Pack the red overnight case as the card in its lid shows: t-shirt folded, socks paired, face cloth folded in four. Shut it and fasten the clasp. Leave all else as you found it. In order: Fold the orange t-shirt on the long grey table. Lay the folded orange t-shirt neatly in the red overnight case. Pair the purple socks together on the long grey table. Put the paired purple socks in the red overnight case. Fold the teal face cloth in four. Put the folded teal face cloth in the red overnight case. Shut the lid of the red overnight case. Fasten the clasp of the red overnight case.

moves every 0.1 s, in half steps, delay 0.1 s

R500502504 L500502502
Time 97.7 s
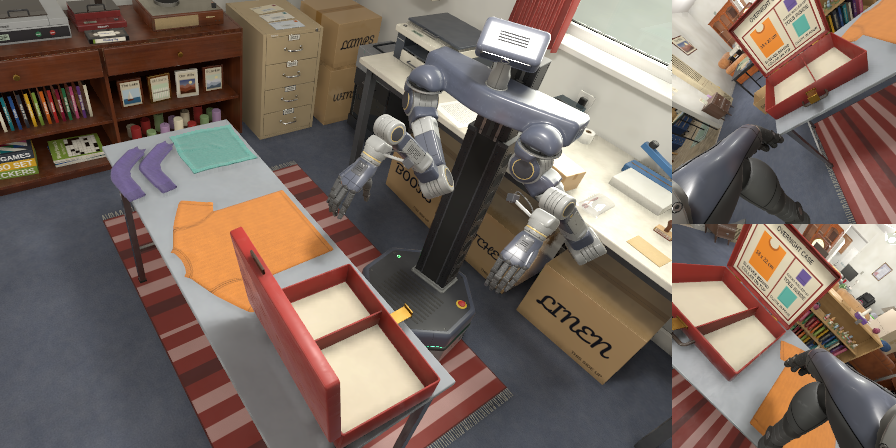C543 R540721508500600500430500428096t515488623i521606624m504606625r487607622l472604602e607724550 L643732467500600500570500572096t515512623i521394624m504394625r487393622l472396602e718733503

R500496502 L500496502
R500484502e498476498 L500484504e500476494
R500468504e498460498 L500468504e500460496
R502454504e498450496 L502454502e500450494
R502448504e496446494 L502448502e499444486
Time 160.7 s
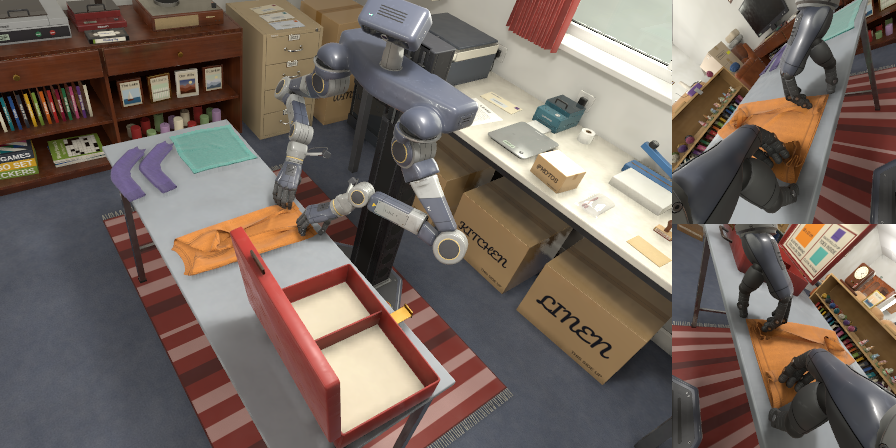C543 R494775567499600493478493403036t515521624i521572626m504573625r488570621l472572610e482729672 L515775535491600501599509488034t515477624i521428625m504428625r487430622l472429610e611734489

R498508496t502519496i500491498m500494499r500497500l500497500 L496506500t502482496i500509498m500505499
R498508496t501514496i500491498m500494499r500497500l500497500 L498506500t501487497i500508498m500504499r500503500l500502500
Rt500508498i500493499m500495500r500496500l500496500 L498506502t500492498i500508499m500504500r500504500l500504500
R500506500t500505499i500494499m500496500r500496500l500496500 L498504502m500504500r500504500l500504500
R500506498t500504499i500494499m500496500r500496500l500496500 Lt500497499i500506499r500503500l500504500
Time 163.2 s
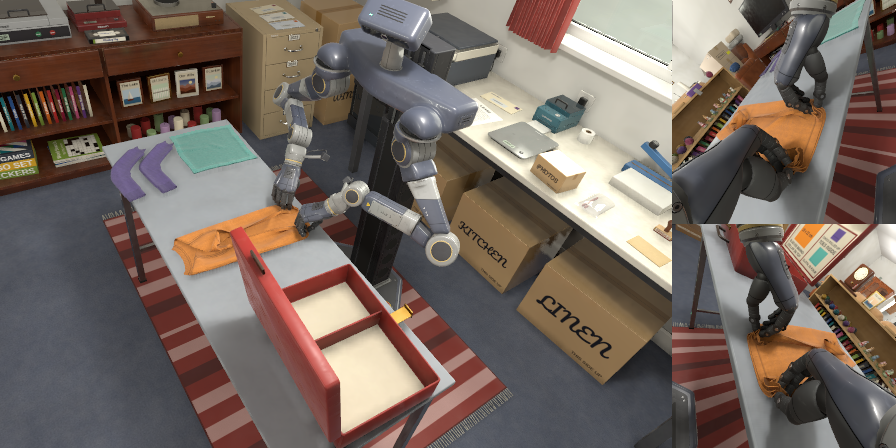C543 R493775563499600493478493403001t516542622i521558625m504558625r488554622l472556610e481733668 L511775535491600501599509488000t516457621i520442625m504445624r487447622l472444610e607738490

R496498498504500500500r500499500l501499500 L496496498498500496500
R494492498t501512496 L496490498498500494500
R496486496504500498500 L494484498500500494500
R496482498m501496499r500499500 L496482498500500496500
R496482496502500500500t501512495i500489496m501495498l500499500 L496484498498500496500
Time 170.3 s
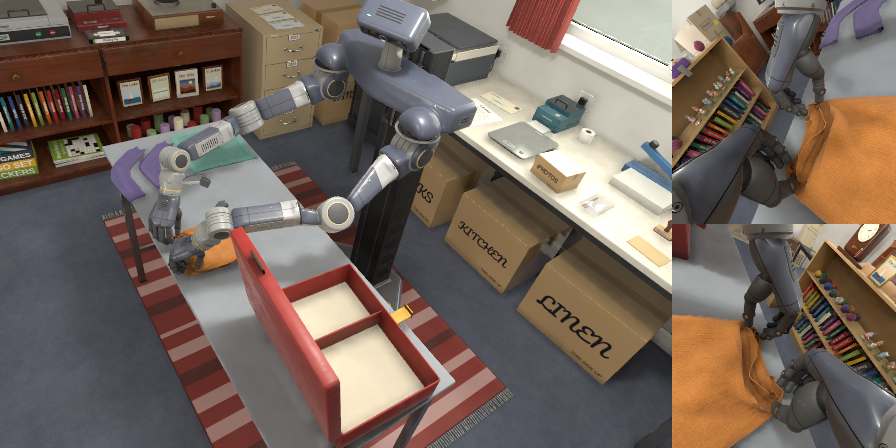C543 R410768507506600504478506403022t515528624i521565625m504565625r488566621l473568610e452714596 L428768480506600504599494488022t515472625i521435626m504435625r487434622l472432610e527715488

R499468510498496504500t500497500i500503500m500503500r500503500l500503500 L508466495498504506500
R503468512498496504500 L512468497498504504500t500502500i500498500m500498500r500498500
R505470514498496504500t500498500i500502500m500502500r500502500l500502500e489488519 L514472501498506502500t500502500i500498500m500498500r500498500l500498500
R507474517498494502500r500501500e489486519 L514474503498506502500
R507476517498496502500t500499500i500501500r500501500l500502500 L518476503500504502500t500502500
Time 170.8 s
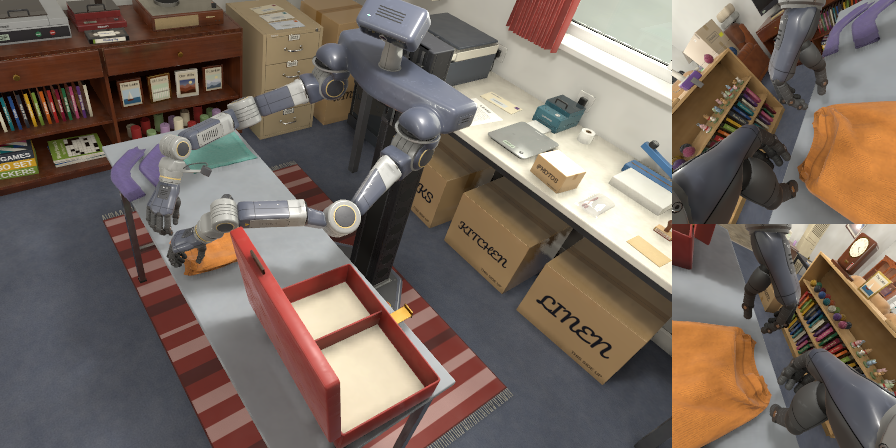C543 R409759509502600502482502402030t515525624i521569625m504569625r488570621l473572610e449712602 L430759479502600501599498484029t515475625i521431626m504431625r487430622l472428610e531714484

R509478515498496502500t500499500 L518480505500504502500i500499500m500499500
R511482515t500499500i500501500m500501500r500501500 L518482505m500499500r500499500l500499500
R511486515500498500500t500499500 L518484505500502502500
R511488513500496502500t500499500i500501500 L516486505498502502500t500501500i500499500m500499500
R509488511 L514490507
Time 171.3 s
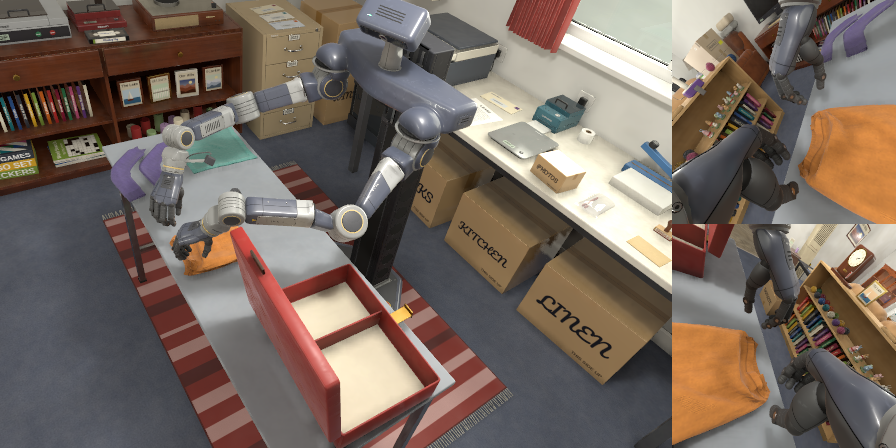C543 R411753513501600501485501401032t515523624i521570625m504571625r488571622l473573610e448712608 L434753480501600501598500482032t515477625i521430626m504429625r487429622l472427610e536715481

R509490511t500499500m500501500r500501500l500501500 L512492505500502500500r500499500l501499500
R509492511500498500500 L512492505
R509494509 L512492505500502502500
hold
hold
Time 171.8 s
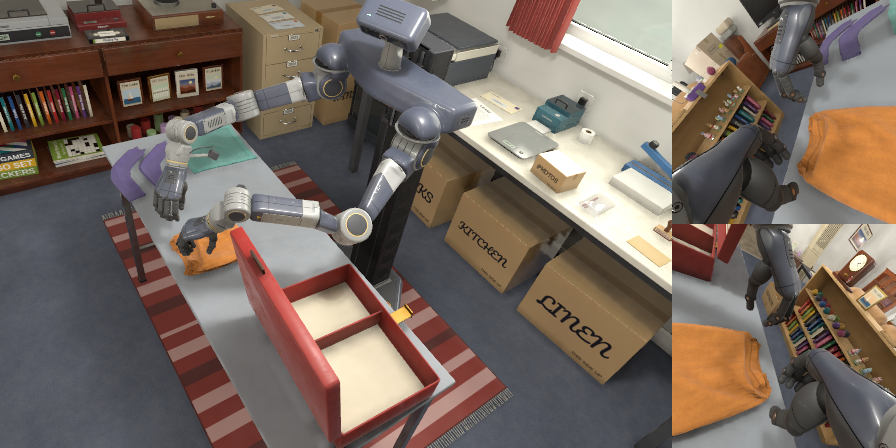C543 R413751515500600500487500401034t515523624i521571625m504572625r488572622l473574610e448713610 L437751481500600500598500480033t515477625i521429626m504429625r487428622l473426610e538716480

R502500502
R502500502
hold
R502494502e498490498 L502492502e494484498
R502482500e498476498 L502480502e494472498
R502468500e498464496 L504468500e494462500
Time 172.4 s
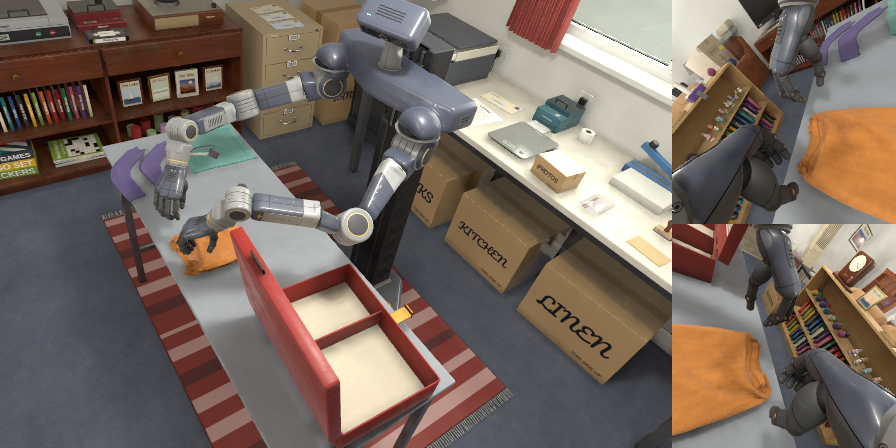C543 R413749515500600500487500401034t515523624i521571625m504572625r488572622l473574610e447711610 L437749481500600500598500480033t515477625i521429626m504429625r487428622l473426610e538714479

R502456502e498456496 L504458500e494454502
R502450502e498452496 L502450500e494450502
R502454500e498454496 L502456502e492452501
R502462500e498458496 L502462502e494456502
R502466500e500460498 L502466502e494458502
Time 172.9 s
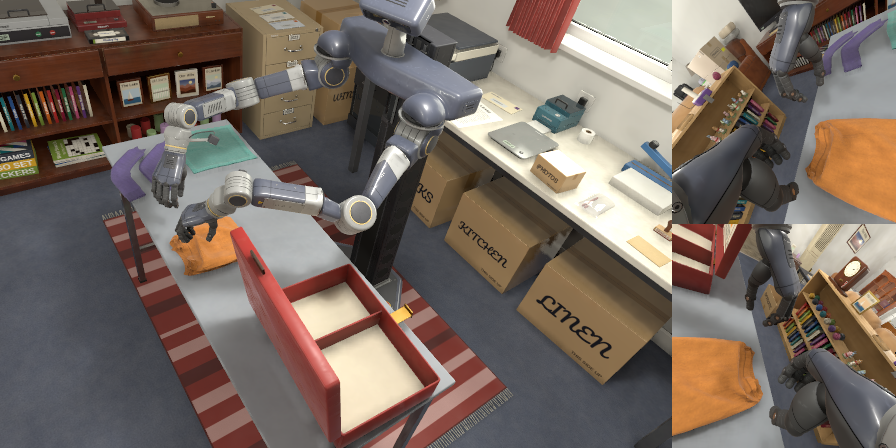C543 R413736515500600500487500401034t515523624i521571625m504572625r488572622l473574610e447699610 L437736481500600500598500480033t515477625i521429626m504429625r487428622l473426610e538703479

R502466502e500460498 L502464502e494456502
R502464502e500458498 L504464502e494456502
R502460502e498456496 L504460500e494454502
R502460500e498456496 L502462500e494454502
R502462500e500458496 L502464500e494456502
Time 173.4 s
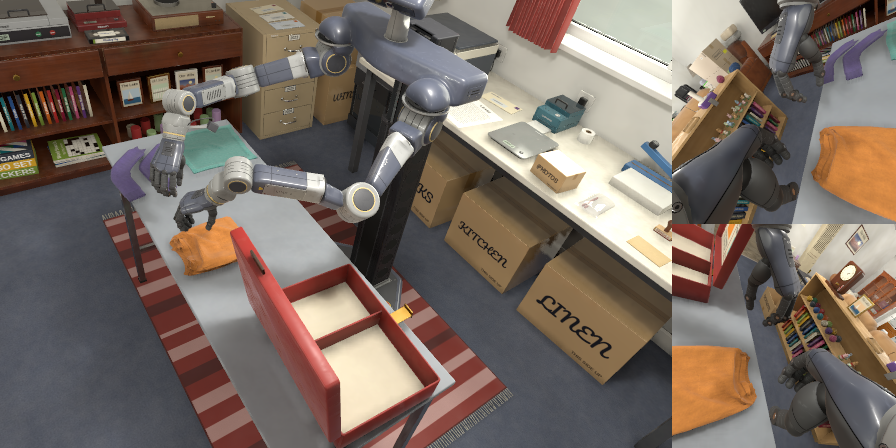C543 R413726515500600500487500401034t515523624i521571625m504572625r488572622l473574610e447689610 L437726481500600500598500480033t515477625i521429626m504429625r487428622l473426610e538692479

R504462500e500458496 L502462502e494454502
R504464502e500456498 L502462502e494454502
R502470502e500458498 L502470502e496458504
R502484502e500472496 L504484500e496470504
R502496500
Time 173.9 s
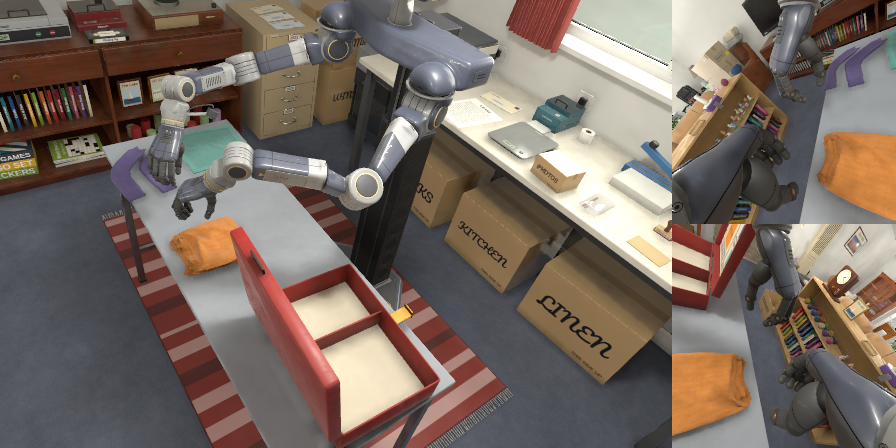C543 R413717515500600500487500401034t515523624i521571625m504572625r488572622l473574610e448679611 L437717481500600500598500480033t515477625i521429626m504429625r487428622l473426610e538682480

hold
hold
L502498502
hold
B502499500
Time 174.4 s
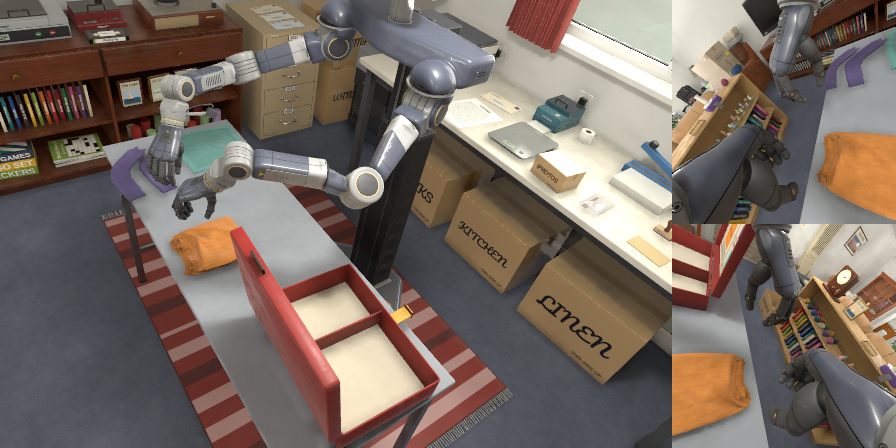C543 R413717515500600500487501401034t515523624i521571625m504572625r488572622l473574610e448679610 L437717481500600500598500480033t515477625i521429626m504429625r487428622l473426610e538682479

B510495500
B521489500
B532483500
B539479499
R494504504498500500500 B542478499
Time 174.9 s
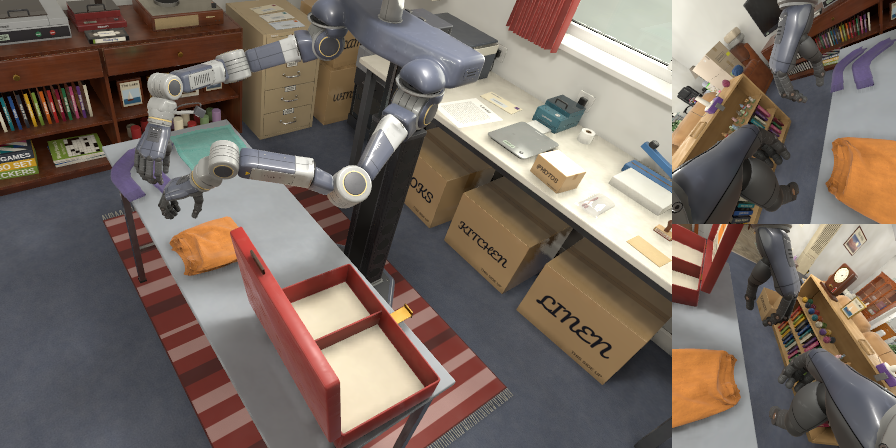C543 R399717513500600501486501401034t515523624i521571625m504572625r488572622l473574610e433679608 L423717479500600500598500480033t515477625i521429626m504429625r487428622l473426610e523682478

R502500504 B540479500
B534482500
B525487500
B514493500
hold
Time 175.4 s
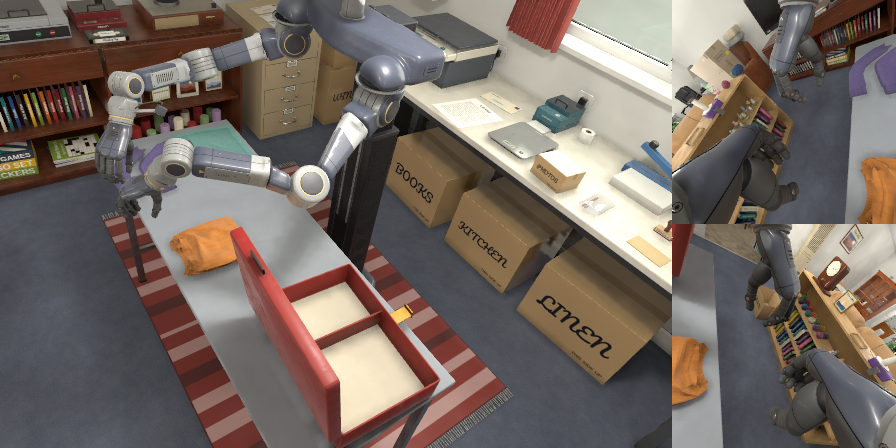C543 R380717511500600500486500401034t515523624i521571625m504572625r488572622l473574610e415679607 L403717477500600500598500480033t515477625i521429626m504429625r487428622l473426610e506682475

hold
hold
hold
hold
hold
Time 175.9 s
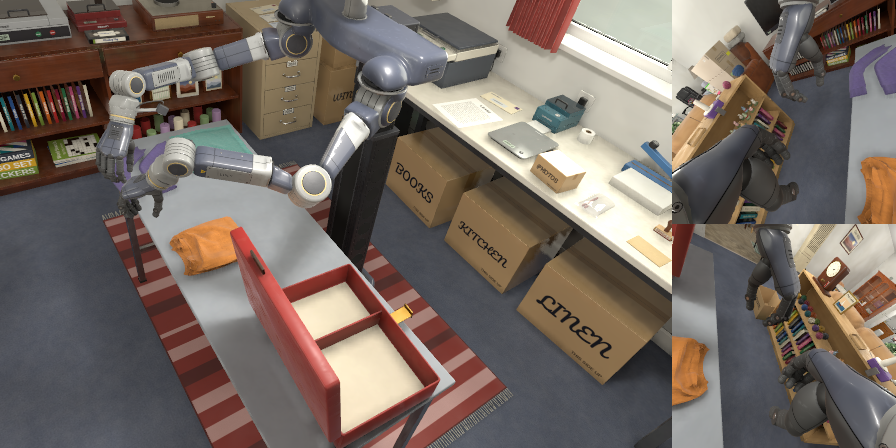C543 R381717511500600500486500401034t515523624i521571625m504572625r488572622l473574610e415679607 L405717477500600500598500480033t515477625i521429626m504429625r487428622l473426610e506682475

hold
hold
hold
hold
R503502508 L506502502500504500500
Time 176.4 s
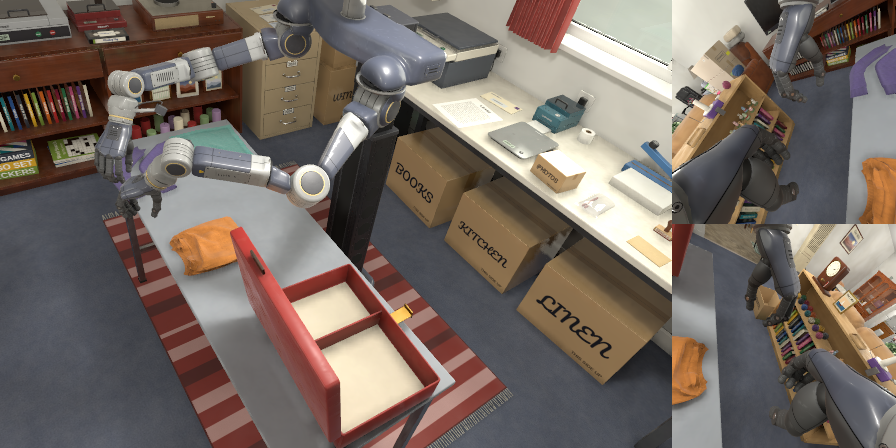C543 R381717511500600500486500401034t515523624i521571625m504572625r488572622l473574610e415679607 L404717477500600500598500480033t515477625i521429626m504429625r487428622l473426610e506682475

R505502516 L512502505500508500500
R506500523500498500500 L516500505500510500500
R506500525 L518500505500510500500
R506500525500498500500 L518500505498512500500
R506500525 L518502505498512500500t500501500i500499500m500499500
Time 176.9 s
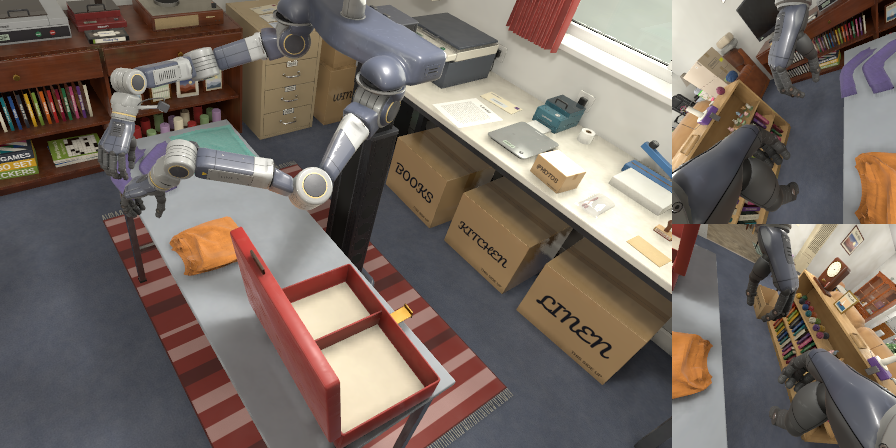C543 R382717517500600500488500401034t515523624i521571625m504572625r488572622l473574610e415681612 L408717478500600499596500471033t515477625i521429626m504429625r487428622l473426610e508683474

R506502527500498500500 L518502505500512498500
R508502529 L520502505500514498500
R508502531500498500500 L521502508500516500500
R508502533500496500500 L523504510500516500500r500499500l500499500
R509502535 L525504508500518500500
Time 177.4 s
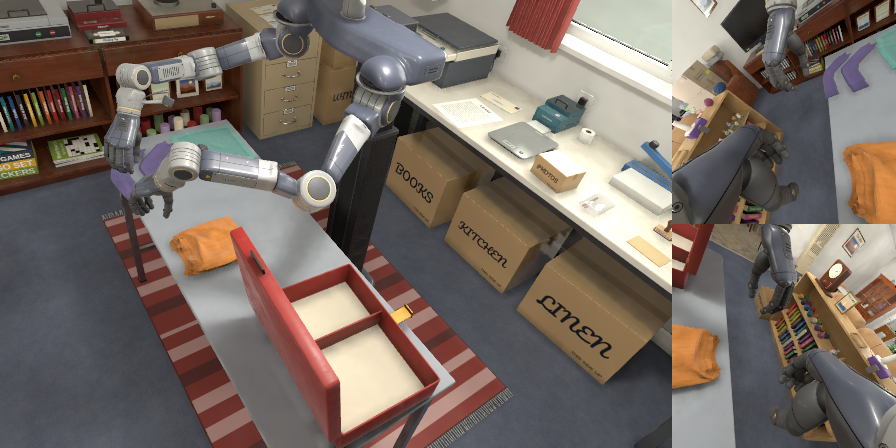C543 R383717524500600499490499400034t515523624i521571625m504572625r488572622l473574610e416684619 L413717480500600499591499458035t514478625i521428626m504428625r487428622l473426610e510685474

R509500539500498500500 L527504508498520498500t501501500
R511502541500496500500 L527504510498522498500
R511502543e504500532 L529506512500522498500i500499500m500499500l500499500
R511502545502496498500 L531508512500524498500
R511502547502496500500 L531508512498526500500t500501500r501499500
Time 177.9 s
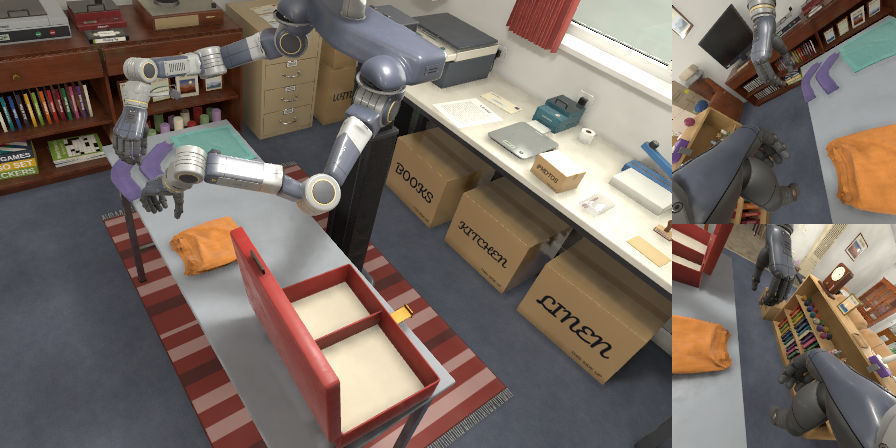C543 R385717536500600500493500400034t515523624i521571625m504572625r488572622l473574610e419687629 L420719482501600498580498440036t515479625i521427626m504427626r487427622l473425610e513686473

R512502549500496500500 L533508514498528500500
R512502549500496500500 L535510517500530498500i500499500m500499500l500499500
R512502549500494500500 L535510517500530498500e502494494
R512502549500494500500 L535512517498532498500t500501500r500499500
R515504547500494498500 L535512519498534498500
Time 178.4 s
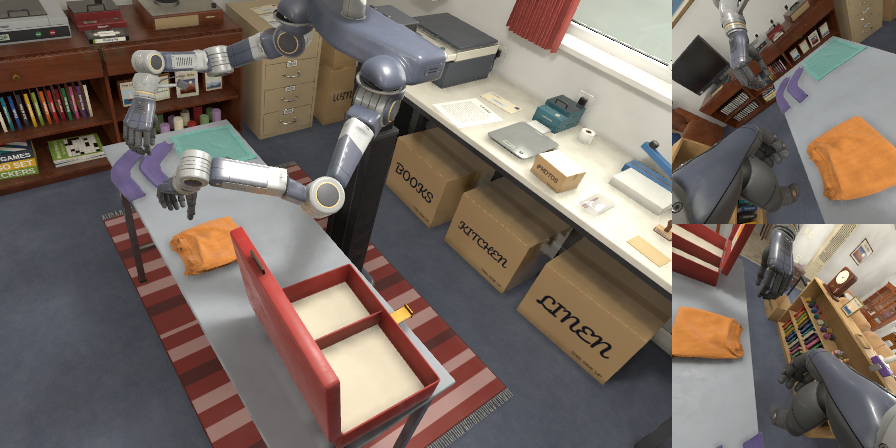C543 R388718549499600499498499400034t515523624i521571625m504572625r488572622l473574610e424691639 L429721486502600496560496420038t515480625i521426626m504426626r488426622l473424610e515688472

R515504547502494498500 L535512521498534498500t500501500i500499500m500499500l500499500
R513502545502494500500 L532512522498534498500
R513502543500494500500 L532514522498536498500t500501500
R513504541500494500500 L530516524498536500500
R513504541500492500500e510496525 L530518526498536500500r500499500
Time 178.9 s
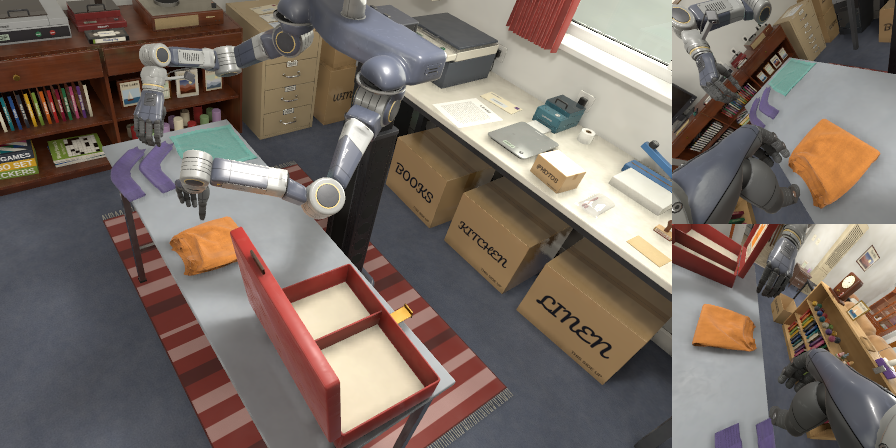C543 R391718561500600500503500400034t515523624i521571625m504572625r488572622l473574610e429694647 L437725492501600494530494405040t515481625i521425626m504425626r488425622l473423610e515689473

R513504537500492500500 L528518528496538500500
R511504535500492500500 L526520530496538500500t500501500i500499500m500499500l500499500
R512504533502492500500 L526522530498536500500e492496501
R512504533500492500500 L526522528498536500500
R512504531500492498500 L524522526496534500500
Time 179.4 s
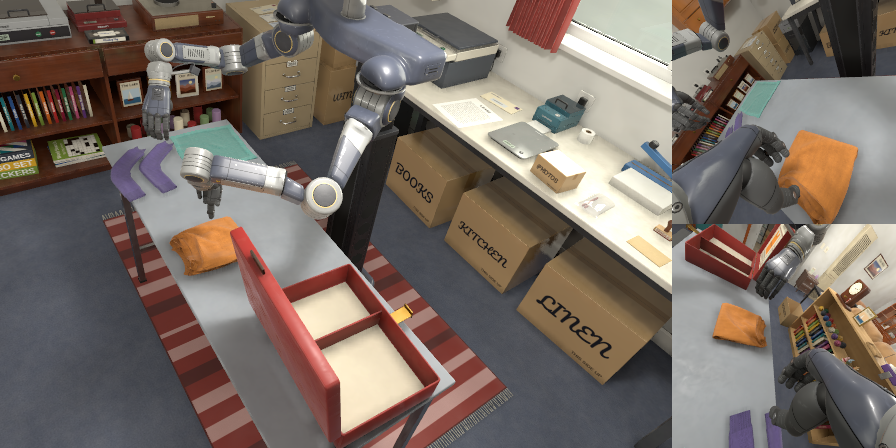C543 R394719571500600500511500401034t515523624i521571625m504572625r488572622l473574610e434695653 L444730500498600491494491401042t515482625i521425626m504424626r488425622l473422610e514690474

R512504529500492500500 L522526528496534500500r500499500
R512504527500492500500 L520526528498534500500
R512504527500494500500 L520526526498532500500
R510504525502494500500 L518526523498530500500
R510504525502494500500 L518528521498530500500t500501500l500499500
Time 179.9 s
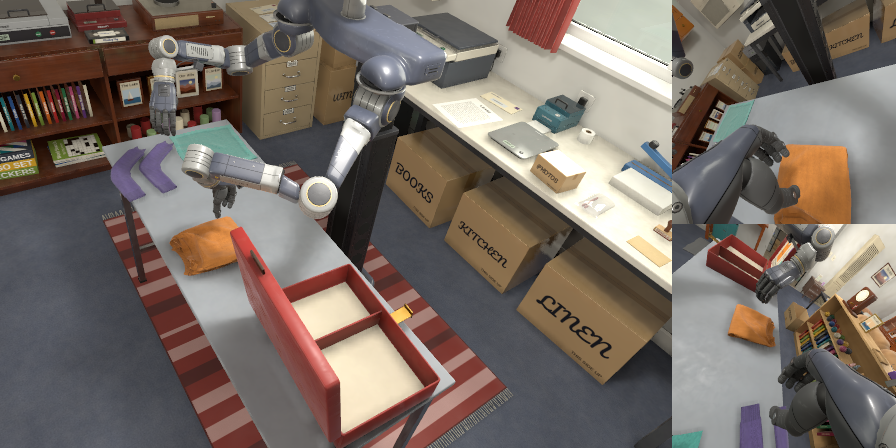C543 R396720578500600500518500402034t515523624i521571625m504572625r488572622l473574610e437696656 L449737507495599489464488407042t515482625i521424626m504424626r488424622l473422610e512692477

R510504523500494500500 L519528519498528500500
R510504521500494500500 L517528519498526502500
R510502521500494500500 L515526517498526502500
R510502521500494500500 L515528515498524502500i500499500m500499500e492496503
R509504519500496500500 L515528513498522502500
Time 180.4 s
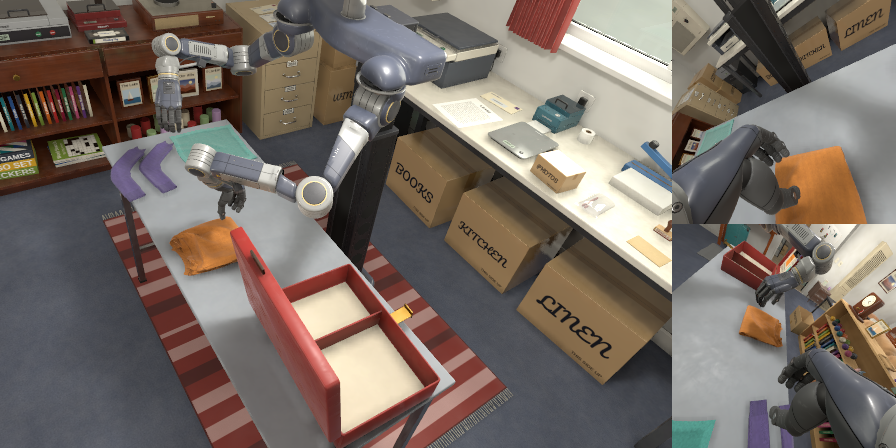C543 R398720585500600500523500403034t515523624i521571625m504572625r488572622l473574610e441697659 L452744512491599489442486420043t515482624i521424626m504424626r488424622l473422610e511693479

R509504517500496500500 L515530511498520502500
R509504515500496500500 L513532511498518502500
R509502513500496500500 L511532509498516502500
R507502513 L511532509498516502500
R507504513502498500500 L510530507498514502500r500499500l500499500
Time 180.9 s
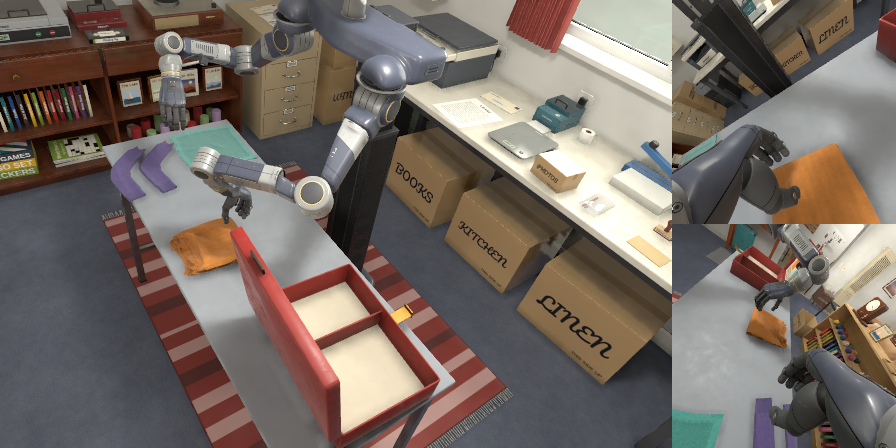C543 R400721589500600499527500404034t515523624i521571625m504572625r488572622l473574610e443698661 L455752515488599488429483432044t515482624i521424626m504423626r488424622l473422610e511696481

R507504511 L510528507500512502500
R507502509500496500500 L510526507500512502500
R507502509e497492508 L508526505498510502500
R505502508 L508524505498510500500
R505502508500498500500 L508522505500510500500
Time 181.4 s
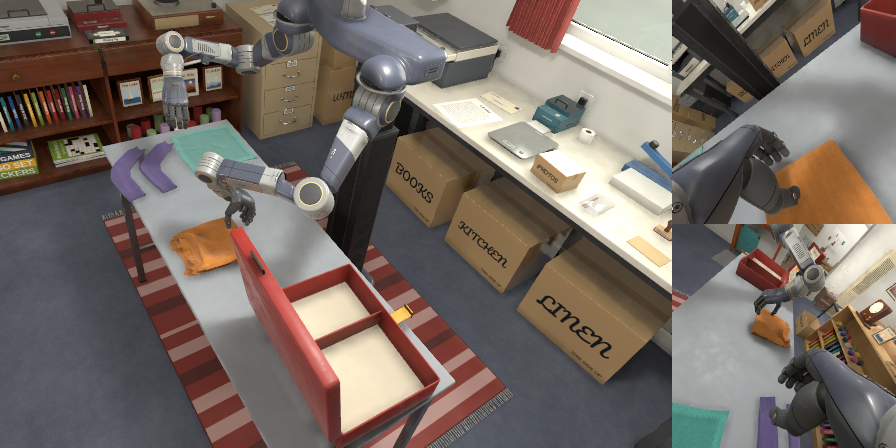C543 R401722591500600500529500404034t515523624i521571625m504572625r488572622l473574610e445697662 L457759517486598488422482440044t515483624i521424626m504423626r488423622l473421610e511698483

R506502506 L506520504500508502500
L506514502500506502500
hold
hold
R502500500
hold
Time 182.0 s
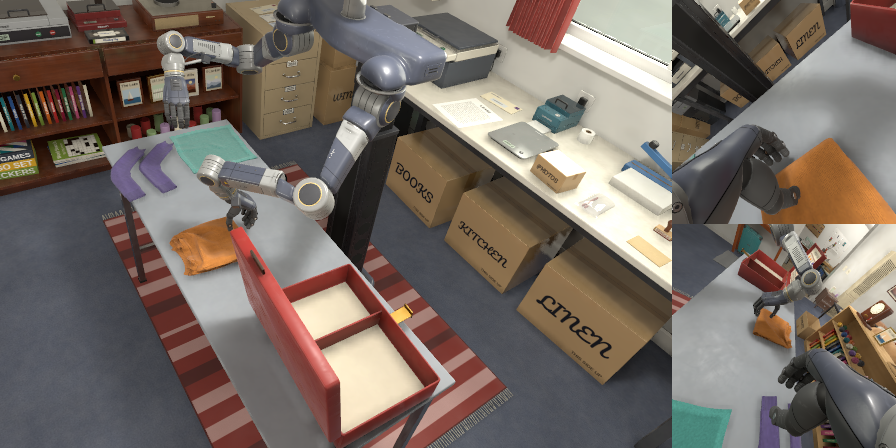C543 R401722592500600500530500404034t515523624i521571625m504572625r488572622l473574610e445697663 L458762518484598489420481444044t515483624i521424626m504423626r488423622l473421610e511699483

hold
hold
R504500498 L502502498
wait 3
L502504500
L500508500
L500514500
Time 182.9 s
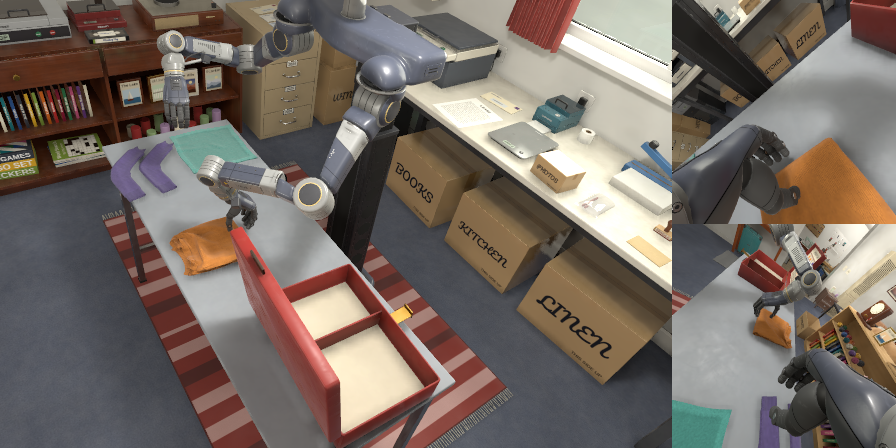C543 R402722592500600500530500404034t515523624i521571625m504572625r488572622l473574610e445697663 L457763518484598489420481443044t515483624i521424626m504423626r488423622l473421610e511699483

L500520502500500498500
L500524502
L500526500
L502528500502500500500e494498504
L502528500
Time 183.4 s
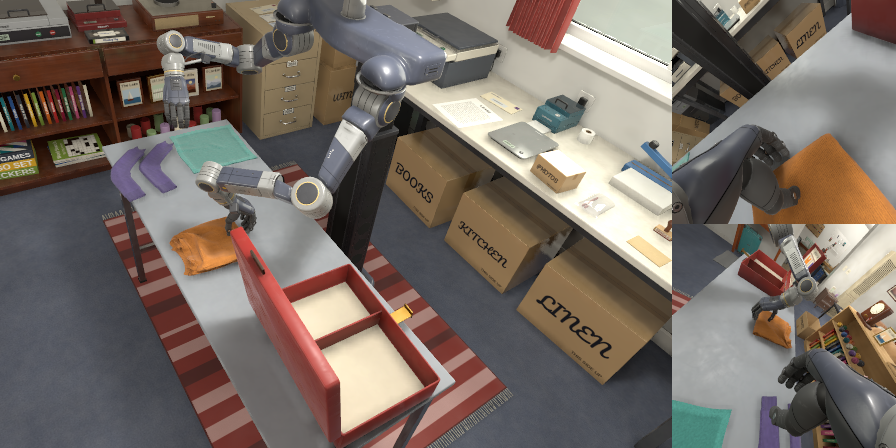C543 R401722592500600500530500404034t515523624i521571625m504572625r488572622l473574610e445697663 L457769518486598490419482443044t515483624i521424626m504423626r488423622l473421610e509700485

L502524498
L502522500
L502516500500500500500
L502512500
hold
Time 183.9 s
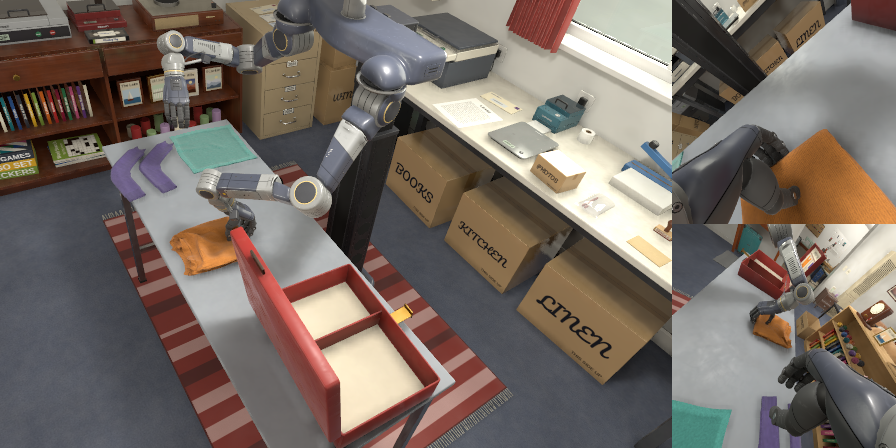C543 R401722592500600500530500404034t515523624i521571625m504572625r488572622l473574610e445697663 L457774518486598490419483443044t515483624i521424626m504423626r488423622l473421610e509701487

hold
Lt500501500
hold
Lt500499500i499501500m500501500r500504500l500502500
L500502498t501493499i499504499m500502499r500507500l500507500
Lt501488498i499507499m500504499
L498502498t501483497i500509499m500505499
L498502496i500507499r500503500l500503499
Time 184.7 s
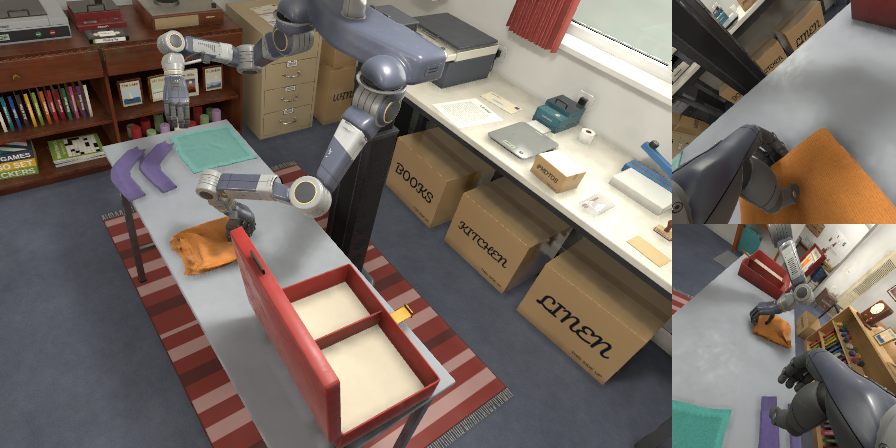C543 R401722592500600500530500404034t515523624i521571625m504572625r488572622l473574610e445697663 L457774518486598490419483443033t516475623i520429625m504426625r488429622l472427610e508700487

Lt501490498i500506499m500505499r500504500l500504499
L500502498t500493499i500505499m500505500r500505500l500505500
L498502498i500505500m500505500
L498502498t500495499i500504500m500504500r500504500l500504500
L500502498t500495499i500504500m500504500r500504500l500504500
